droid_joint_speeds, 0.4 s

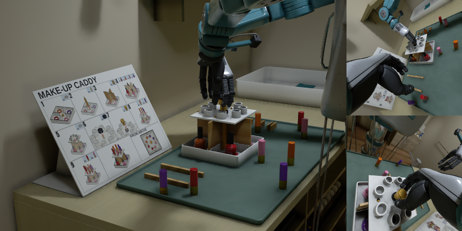R joints 73 0 -93 37 118 -80 -104, 456 1 175, 0 0 -100, -71 71 0, 37, tips 15 21 124, 24 72 126, 7 73 125. L joints 105 80 -125 130 69 -35 12, 357 260 259, 0 0 -100, -71 71 0, 42, tips 15 -18 124, 23 -75 126, 6 -75 125. Torso joints 469. Base. Camera -209 1301 562, 52 -80 -28, -84 -54 -2

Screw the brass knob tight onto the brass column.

[0.00, 0.00, 0.00, 0.00, 0.00, 0.00, 0.00, 0.72, 0.001, 0.013, 0.000, 0.000, -0.015, 0.000, 0.000, -0.012, 0.000, 0.00, 0.00, 0.00, 0.00, 0.00, 0.00, 0.00, 0.57, 0.000, 0.000, 0.000, 0.000, 0.000, 0.000, 0.000, 0.000, 0.000, 0.000, 0.000, 0.000, 0.000]
